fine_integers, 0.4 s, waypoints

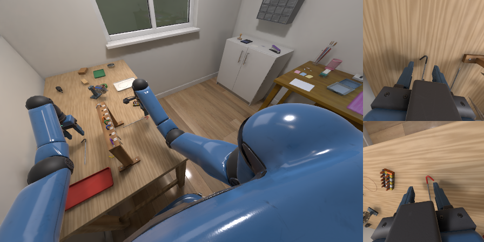R 703 -146 852, 26 3 -97, -97 -2 -26, 50. L 732 248 852, 0 0 -100, -12 -99 0, 50. Base. Head -33 50. Camera 95 -42 1418, 54 -35 -77, -54 -84 0
70328,-14605,85161,-20996,20422,-2407,5009,73216,24783,85167,-31329,1917,31,5006,0,0,0,-5752,8713

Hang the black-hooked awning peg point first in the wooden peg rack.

70205,-14521,84312,-21574,20960,-1606,5009,73210,24839,84967,-31329,1916,29,5006,6,4,1,-5745,8711
